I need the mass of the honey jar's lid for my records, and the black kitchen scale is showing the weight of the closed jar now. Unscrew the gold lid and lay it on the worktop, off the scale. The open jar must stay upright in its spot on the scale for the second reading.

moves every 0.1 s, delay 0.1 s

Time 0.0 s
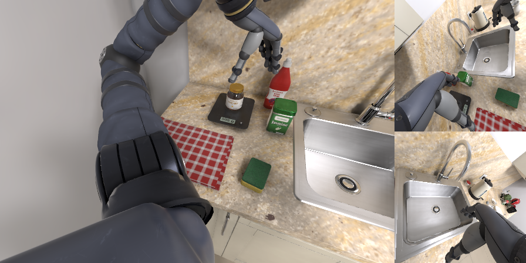C545 R606562300500600500591500541096t515488623i521606624m504606625r487607622l472604602e598533212 L532549347500600500409500460096t515512623i521394624m504394625r487393622l472396602e450549360

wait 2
Li501500500r500511501l500502501
Li502500500m501500500r500542494l502524507
R500500500 Li502500500m502500500r502563467l506554496
Lr503550448l507561468
Ll505538455
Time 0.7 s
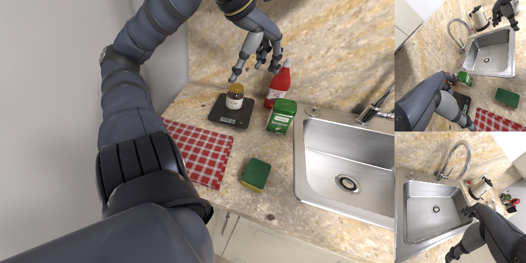C545 R606562300500600500591500541096t515488623i521606624m504606625r487607622l472604602e598533212 L532549347500600500409500460096t515512623i523395624m505394625r488438613l474424609e450549360

Ll501511465
Ll500500486
Lt500499500i500502501m500501500r500500495l500499494
R497502502501500501500 L502505502500501500500t500495501i500507501m500505500
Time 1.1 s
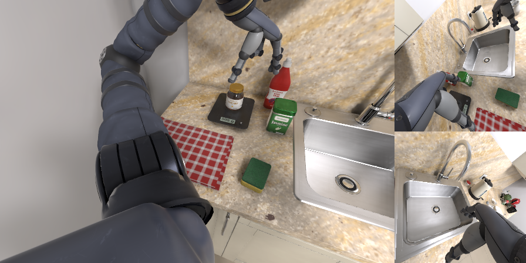C545 R606562300500600500591500541096t515488623i521606624m504606625r487607622l472604602e598533212 L532549347500600500409500460096t515512623i523394624m506394625r490460571l478462563e450550360

R493505506504499503500 L504513506500502500500
R488510513507497505500 L507524514500505500500t500495501m500505500
R482516520511496507500 L510534523500507500500t500493501i500501500
R477519524513496509500 L512539530500508500500t500482502i500507501m500508500r500499498l501499498
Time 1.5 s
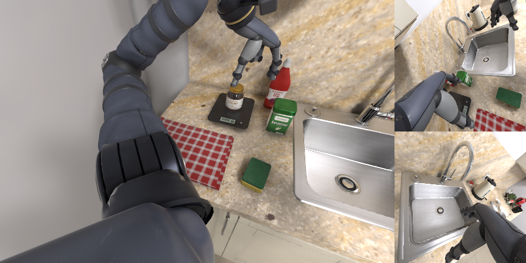C545 R603564302497600504591501542096t515488623i521606624m504606625r487607622l472604602e599535213 L533553349500600500408500462093t515508624i523401625m506398625r490460566l478461560e450555360

R476520525513496509500 L511539533500509500500t500499500i501500500m500502500r500499500l501500500
R475519526514496509500 L509536536500510500500t500505499
R475519525514496510500 L508532540501510499500r500500501l500500501
R474519525514496510500 L506527543501510499500
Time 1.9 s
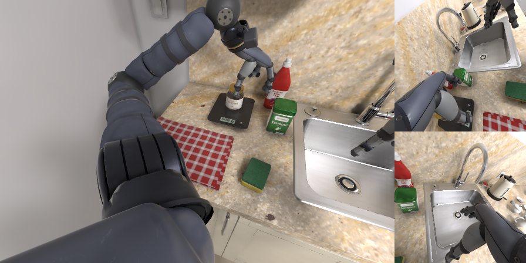C545 R591573315482595525587504549096t515488623i521606624m504606625r487607622l472604602e600546215 L538571364499600499403499477083t515501625i524403626m506403625r490460566l479461560e449567359

R474519526514496510500 L504522546501510500500
R473519527514495510500 L502517549500510500500
R473519527514495509500e493536509 L500511551500510500500
R472519526514496509500e493528508 L498506551501510500500
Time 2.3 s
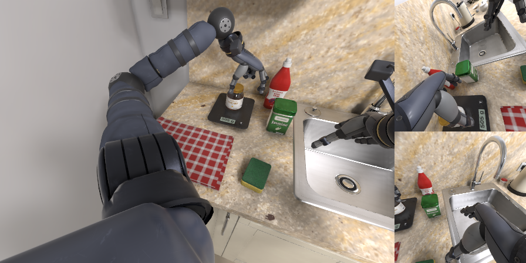C545 R581580326468586540584506555096t515488623i521606624m504606625r487607622l472604602e599558218 L540581382499600499401499490088t515505624i524402625m506402625r490460566l479461560e449566359

R472518526514496510500e495510507 L496501551501509499500e511444504
R472517527514496510500e495501508 L495497543501507499500
R471517527514496509500e492502513 L497497531501505500500
R471517528514496509500e488513515 L499497518
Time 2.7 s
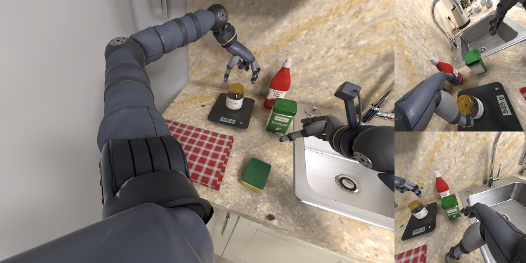C545 R566588340451568555578506562096t515488623i521606624m504606625r487607622l472604602e596565222 L539583406500600499400500505088t515505624i524402625m506402625r490460566l479461560e455544361

R471517528514496510500e483528517 L500498507
R470517528514496510500
R470516528513496509500
R475513524511497508500
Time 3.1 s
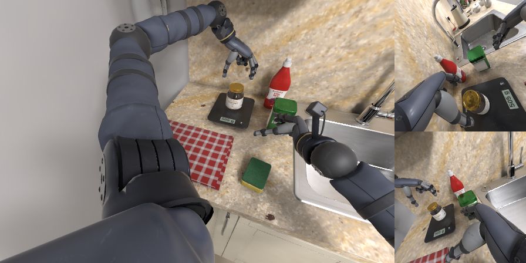C545 R554594351440550563573503568096t515488623i521606624m504606625r487607622l472604602e589575229 L538582411499600500400499507088t515505624i524402625m506402625r490460566l479461560e459539361

R483509517508498506500
R491505509505499503500
hold
hold
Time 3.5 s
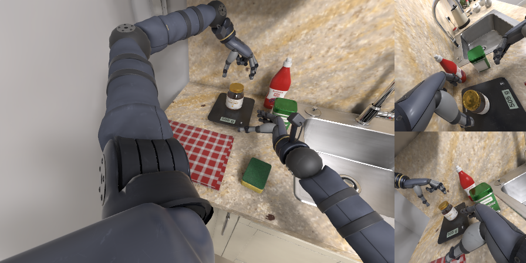C545 R544599361432533566570500572096t515488623i521606624m504606625r487607622l472604602e580585234 L538582411500600500400500507088t515505624i524402625m506402625r490460566l479461560e459539361

hold
L500501500t500498500i500501500m500501500
L501507500t500494500i500505500m500505500
R500500500 L501513499
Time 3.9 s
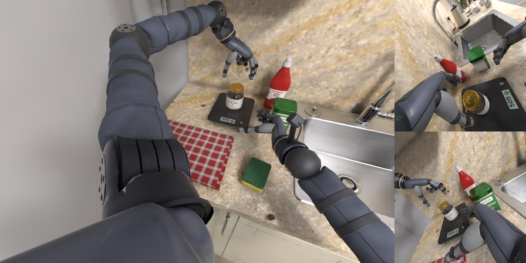C545 R544599361432533566570500572096t515488623i521606624m504606625r487607622l472604602e580586235 L539583411500600500400500507086t515504624i524403625m506403625r490460566l479461560e459540361

L501519498t500495500i500505500m500505500
L501522498t500494500i500505500m501505500
L500519499t500494500i500505500m501505500
L500513500t500495500i500505500m500505500
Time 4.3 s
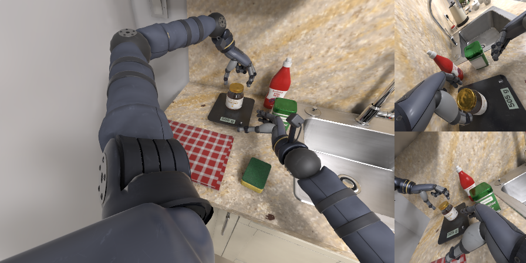C545 R544599361432533566570500572096t515488623i521606624m504606625r487607622l472604602e579586235 L539591410499600500400499507071t515496624i524410625m506410625r490460566l479461560e458542362

L500506500t500495500i500505500m500505500
Lt500495500i500505500m500505500
Lt500495500i500505500m500505500
Lt500495500i500505500m500505500
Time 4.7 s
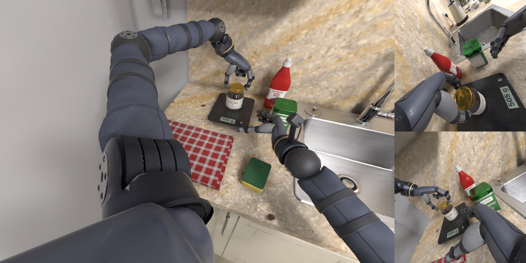C545 R544599361432533566570500572096t515488623i521606624m504606625r487607622l472604602e579586235 L539594410499600500400499507061t515491624i524415625m506415625r490460566l479461560e458543362

Lt500496500i500505500m500505500
Lt500501500i499500500m500501500
Lt501480497i499509499m500509498r500500498l500500498
Lt503460490i498519497m499518495r500500497
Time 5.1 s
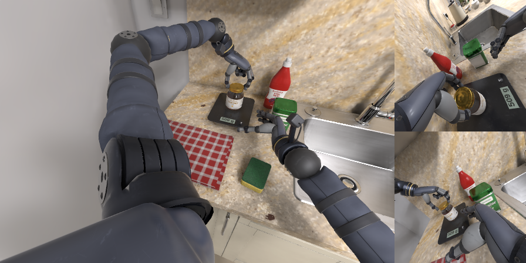C545 R544599361432533566570500572096t515488623i521606624m504606625r487607622l472604602e579586235 L539594410500600500400500507056t515489624i524418626m506419625r490460566l479461560e458543362

Lt506447479i498528494m499526491l501500497
Lr500500497
Lt506447478i497531492m500528490r500500497l501500497
Lt506448478r500500497
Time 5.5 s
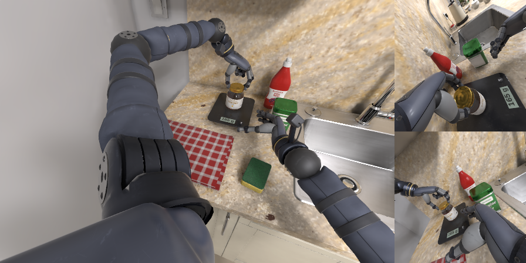C545 R544599361432533566570500572096t515488623i521606624m504606625r487607622l472604602e579586234 L539594410499600500400500507050t515484624i524419625m506420625r490460563l479461557e458543362

Lr500500497l500500498
Lr500500497l500500498
L501499499
L501499498r499499498l500499498
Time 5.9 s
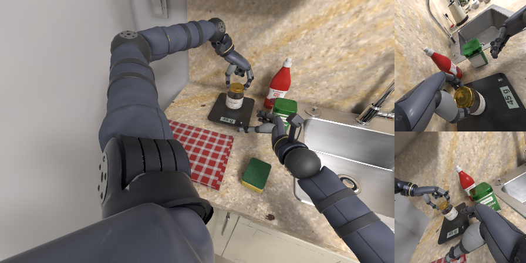C545 R544599361432533566570500572096t515488623i521606624m504606625r487607622l472604602e579586234 L539594410499600500400499507050t514485624i524419625m507420625r491460559l479461554e458543362

hold
hold
Lr500499499l500499499
hold
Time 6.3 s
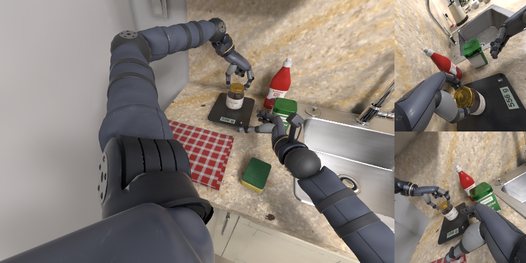C545 R544599361432533566570500572096t515488623i521606624m504606625r487607622l472604602e579586234 L539594410499600500400499507050t514485624i524419625m507420625r490459558l479460552e458543362

L500496500
L500492500t507448478r500499499l500499499
L500487495500501499500
L500483487
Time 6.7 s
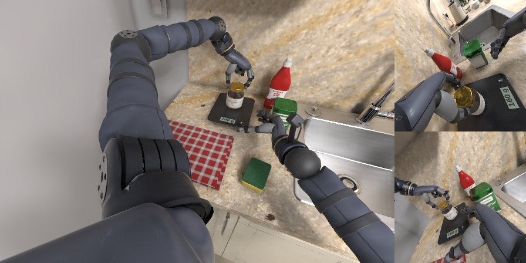C545 R544599361432533566570500572096t515488623i521606624m504606625r487607622l472604602e579586234 L539593410499600500400499507050t514485624i524419625m507420625r490458557l478459551e458543361

L497483476500501500500
L496489463
L495495454500502500500
L494496452
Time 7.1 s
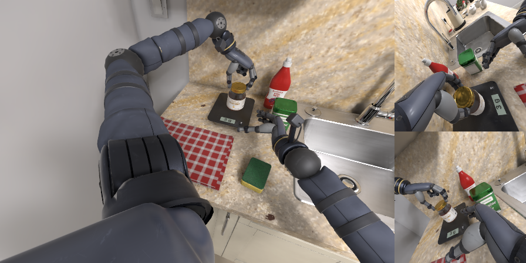C545 R544599361432533566570500572096t515488623i521606624m504606625r487607622l472604602e580586235 L538588398500600500400500509050t515485624i524419625m507420625r490458556l478458551e451553360

L493494453500501500500e493546490
L491493453e493531490
L491493458500501501500
L493495469
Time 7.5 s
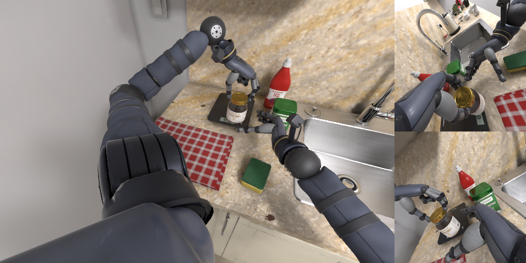C545 R544599361432533566570500572096t515488623i521606624m504606625r487607622l472604602e579586234 L535587380500600500401500510050t515485624i524419625m507420625r490458556l478458551e448575356

L497496482499501500500
L499498493
hold
hold
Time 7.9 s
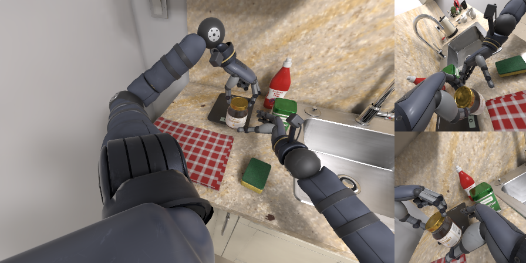C545 R544599361432533566570500572096t515488623i521606624m504606625r487607622l472604602e579586234 L533586371500600500401500511050t515485624i524419625m507420625r490458556l478458551e447579354

hold
hold
Rt500504501i500496501m500496500r500496500l500497502 L506498494
Rm500495500r500495500 L512498487
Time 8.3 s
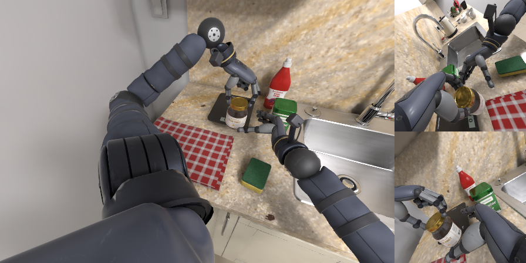C545 R544599361432533566570500572096t515488623i521605624m504606625r487607622l472604602e579586234 L533586371500600500401500511050t515485624i524419625m507420625r490458556l478458551e447579355

Ri500494501m500495500r500495500l500497502 L518498480
Rt500507500i500494500m500495500r500495500l500496502 L522498476
Ri500495500m500495500r500495500 L520498479
Rt500505500i500496500m500495500r500495500l500497501 L514498485
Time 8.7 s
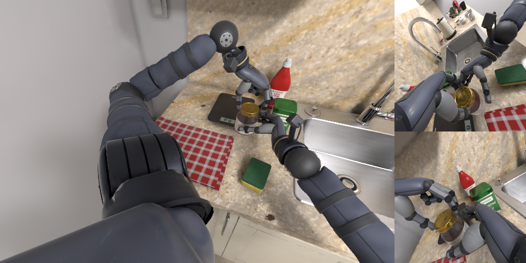C545 R544599361432533566570500572088t515496624i521597626m504599625r488599622l472599605e579586234 L542586363500600500401500512050t515485624i524419625m507420625r490458556l478458551e448574357

Rt500506500i500495500m500495500r500495500 L507498492
Rt500506500m500495500r500495500
Rt500506500i500496500m500495500r500495500l501494503
Rt500506500i500495500m500495500r500495500l501486504
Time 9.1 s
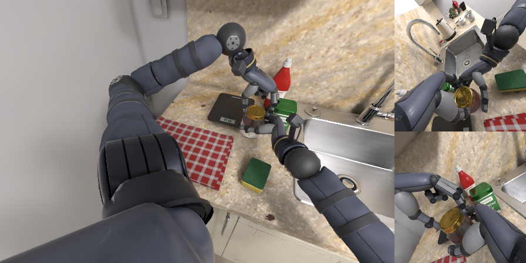C545 R544599361432533566570500572075t515503624i521592625m504593625r488593622l472597606e579586234 L544586360500600500401500511050t515485624i524419625m507420625r490458556l478458551e449569358

Rt500506500i500495500m500495500r500495500
Rt500505500i500495500m500495500r500495500l500493501
Rt500501500i500495500m500495500r500495500l500497500
Ri500495500m500495500r499500500l500497500
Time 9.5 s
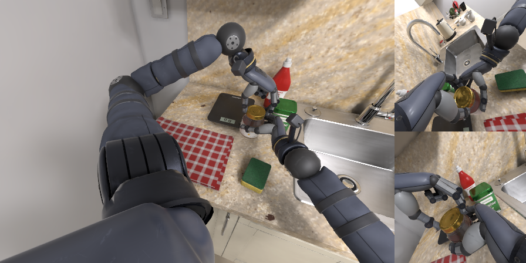C545 R544599361432533566570500572064t515507624i521586625m504587625r488588622l473584610e579586234 L544586360500600500401500511050t515485624i524419625m507420625r490458556l478458551e449569358

Ri501500500m500499500r500501500l500496500
Rt501522498i500492499m500496499r500498500l500501500 L499498499
Rt502543491i499481497m500491498r501495500l500499500
Rt504556481i499472494m500485497r500492500l500498500
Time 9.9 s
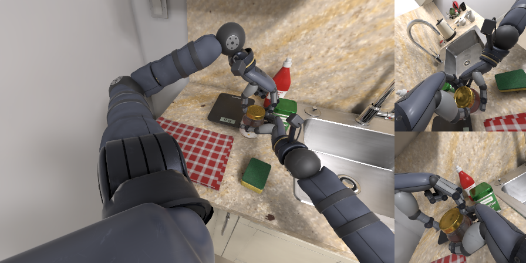C545 R544599361432533566570500572062t516508624i521584625m504585625r487587622l473582609e579586234 L544586360500600500401500511050t515485624i524419625m507420625r490458556l478458551e449570358

Rt504553482i499472495
Rt504554480i499469493m501481496r500492499l501496500
Rl501495501 L499498498500494500500
L499498498500483500500
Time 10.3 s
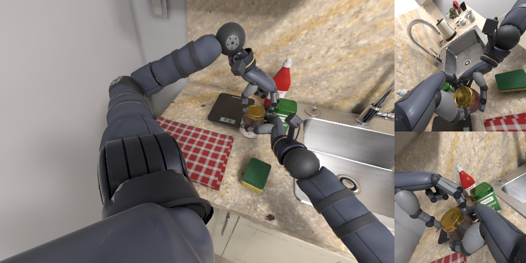C545 R543599361433533566570499572057t516512624i521583625m504585625r487587621l472583609e579586234 L544586360500600500401500510050t515485624i524419625m507420625r490458556l478458551e449570358

Rr501491500 L499498498500471500500
L500498499500460500500
Rt503552481l501496500 L500498499501454501500t516448478i496529493m497530490r500499500
L499498499501452501500
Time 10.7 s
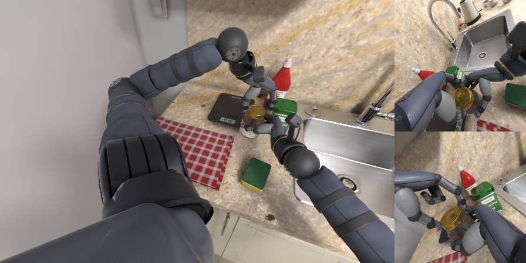C545 R543599361432533565569500573055t517514624i521583625m504584625r487586622l472583609e579585235 L544586360500600499404500472049t505483623i526421625m509419625r490458556l478458551e448571357

L499498500500451500500t522449478m497531489
L500498500500451500500e520422506
L500498499501451501500m499527490
Rl501495501 L500498498501452501500e544424496
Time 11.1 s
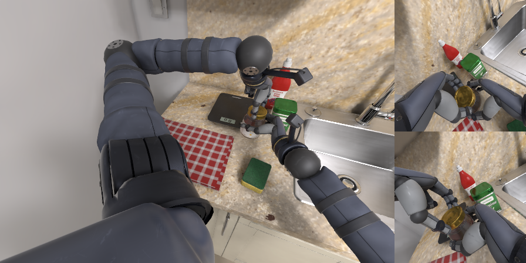C545 R543599361432533566569500572055t517513624i521582625m504584625r487586622l472583609e580586234 L545585360500600499453500412050t521485625i524419626m506422625r490457556l478458551e453548360

L501498498500453500500t502447477i497531492m499524491
L501498499500453500500
L500498500500453500500t499447477m501523492
Rt501551481i500469493l502497500 L500498500500453500500e543472487
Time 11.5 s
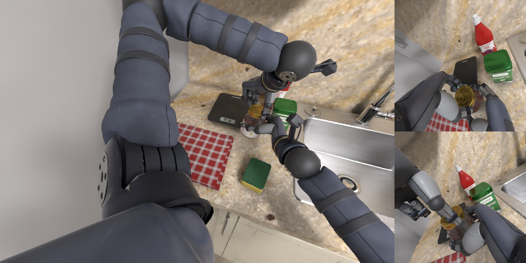C545 R544599361432533566570500572055t517513624i520583625m504584625r487586622l472582610e579586235 L545585359500600500514500401049t523485624i523419625m504423625r490457556l478458551e473520358

L500498500500455500500t499447477
L500498501500459500500
L500499501500470500500
L499499501500486500500
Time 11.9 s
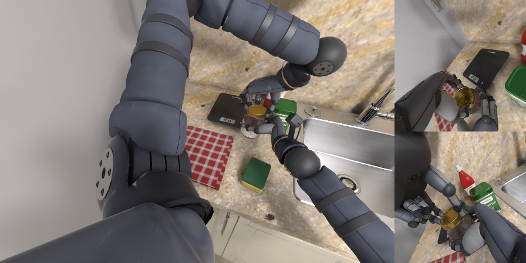C545 R543599361432534566570500572055t517513624i521583625m504584625r487586622l473583609e579586235 L545585359500600500572500431050t517486624i524420625m506422625r490457556l478458551e489512353

hold
R500498498
Rt500551481l501495500
L499500501t502470493i498515498m500513497
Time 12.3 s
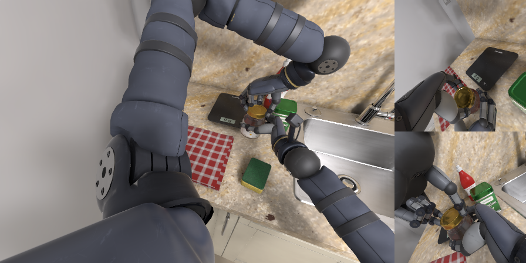C545 R543599361432534566570500572055t517513624i521583625m504584625r487586622l473583609e579586235 L545585359499600501580501440050t516486624i524420625m506422625r490457556l478458551e492512352

Lt501500500i500500501m500501500
Rt500551481l502494501 Lt500501500i500498500m500499500
Lt500501500i500497500m500497500
Lt500501500i500496500m500496500
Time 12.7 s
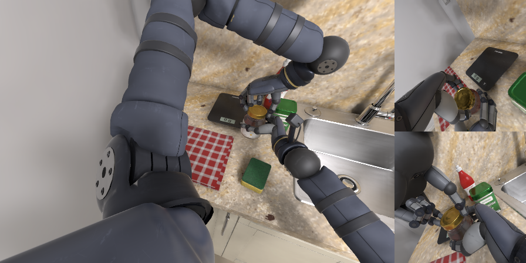C545 R543599361433534566570500572055t516513624i521582625m504584625r487586622l473583609e579586235 L545585360499600500580501440055t515490624i524419626m506421626r490457556l478458551e491512353

Rl502495500 Lt501506499i500492500m500492500r500501502l500501501
Lt501512499i500486500m500486500r500500504l501503503
Lt501511499i500490499m500490499r500501504l500501504
Lt500504500i499498499m500496499r500503504l500501503
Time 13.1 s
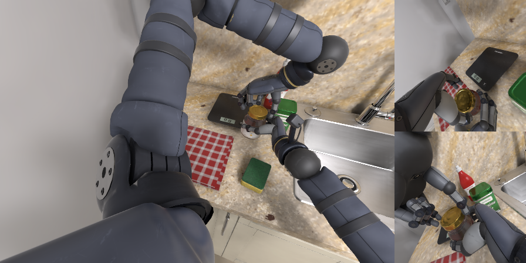C545 R544599361433533566570500572055t515513624i521582625m504584625r487586622l473583609e579586234 L545585360500600500580501440076t516499624i524407626m506409626r490458559l478460553e491512353

Lt499498501i499503500r500502504l500501505
L500499499500506500500t499496501r500501505
L500500499500517500500l501500504
L499500499500529500500l501500502
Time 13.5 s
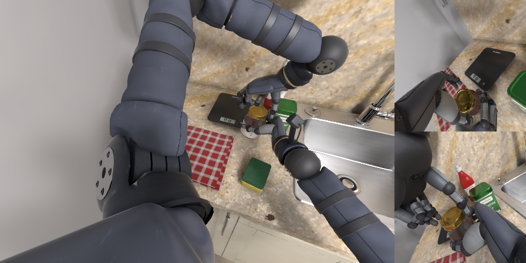C545 R544599361432533566570500572055t515513624i521582625m504584625r487586622l473583609e579586234 L545585360500600500575501434077t515499624i524408626m506408625r490460565l478461558e490512353

L498499499499539500500t500499500
Rr501491499l502494501 L498499498500545500500
L499499499500546499500
L499500499500546500500
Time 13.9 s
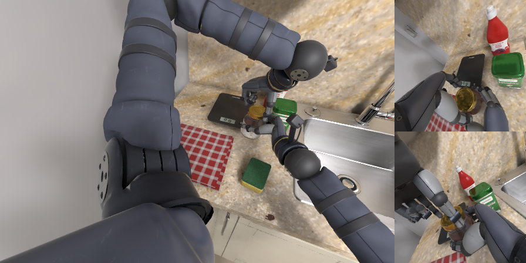C545 R544599361432533566570500572055t515513624i521582625m504584625r487586622l473583609e579586234 L545585360500600500524500403075t515498625i523408626m506408625r490460566l479461560e479514355

L499500499500546500500
L499500499500546500500
L499499500500545500500
L499500500500544500500
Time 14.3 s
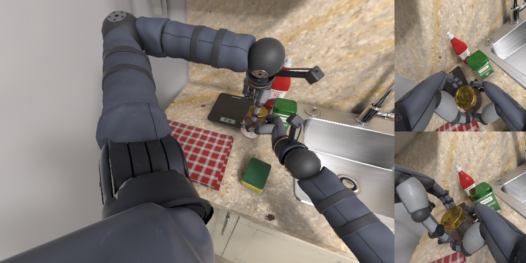C545 R544599361432533566570500572055t515513624i521582625m504584625r487586622l473583609e579586234 L544585360500600500456500410075t515498625i523408626m506408625r490460566l479461560e457533359

L500501499500544500500e487591497
L500501499500545500500
L499501500501546501500
L499500499501545500500
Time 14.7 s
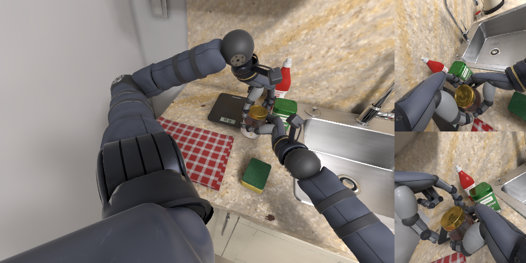C545 R544599361432533566570500572055t515513624i521582625m504584625r487586622l473583609e579586234 L544585360500600499414500449075t515498625i523408626m506408625r490460566l479461560e450569358

L499499500500541500500
L499499500500533500500
L500499500501517499500
hold
